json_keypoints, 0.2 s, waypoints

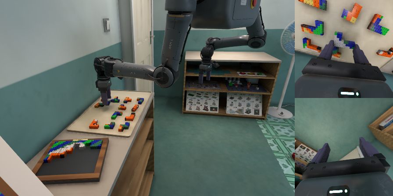R 267 -379 29, 0 0 -100, 0 100 0, 94. L 444 360 56, 1 0 -100, -69 73 0, 61. Base. Camera -404 839 481, 67 -62 -40, -69 -72 -2
{"right": {"points": [267.3, -379.2, 149.5, 267.4, -436.3, 29.5, 267.4, -322.3, 29.4]}, "left": {"points": [443.8, 360.2, 176.1, 416.4, 389.6, 55.9, 472.4, 330.5, 56.3]}, "base": [0.0, 0.0, 0.000]}

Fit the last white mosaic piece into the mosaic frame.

{"right": {"points": [266.3, -378.9, 149.2, 266.3, -436.0, 29.2, 266.4, -322.0, 29.2]}, "left": {"points": [409.2, 390.3, 187.8, 380.6, 410.9, 67.8, 438.0, 370.0, 67.9]}}
